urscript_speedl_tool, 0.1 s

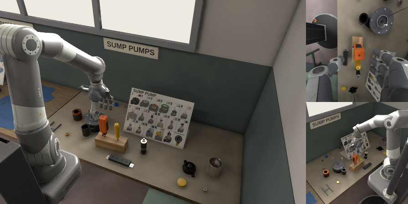R -256 754 924, 1 100 3, 29 -3 96, 77, tips 0 -50 179, 30 53 180, 0 50 181, -30 53 180. Base. Camera 1029, 3 59 81, 100 -4 0

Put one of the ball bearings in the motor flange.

speedl(in_tool([0.000, 0.000, 0.000, 0.00, 0.00, 0.00]), a=5)
rq_move(2)
set_thumb([0.000, -0.068, -0.014])
set_index([0.000, 0.117, -0.054])
set_middle([0.000, 0.088, -0.019])
set_ring([0.000, 0.133, -0.059])
set_base([0.000, 0.000, 0.00])
